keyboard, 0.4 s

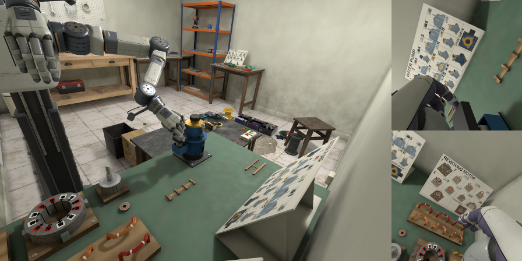R -354 108 463, 1 100 0, 59 0 -81, 96, tips 15 -12 123, 21 106 124, 4 106 125, -13 107 122, -28 104 102. L -43 387 647, 46 86 21, -63 14 77, 29, tips 16 -14 124, 17 -71 125, 6 -45 63, -10 -43 56, -22 -41 51. Base. Camera 537, 3 48 88, 100 -6 0

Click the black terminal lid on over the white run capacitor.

L> a4 f11 w9 x15
